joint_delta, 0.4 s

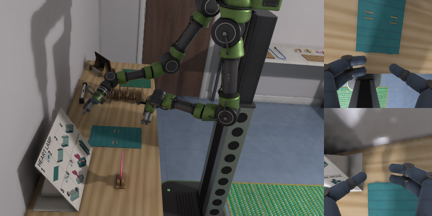R joints -11 21 58 60 -47 59, 712 -28 169, 62 14 -77, 0 -98 -17, 39, tips 0 -29 129, 12 27 131, -12 27 131. L joints -26 -18 109 44 -60 99, 379 0 163, 26 -17 -95, 0 -98 17, 40, tips 0 29 130, 12 -28 130, -12 -28 130. Torso joints 823. Base. Camera 443 1379 1098, -10 -85 -53, -99 5 10

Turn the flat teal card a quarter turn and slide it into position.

R500504483512507483500t500500500i500500500m500500500 L500501488505509491499t500500500i500500500m500500500 T457 B500500500
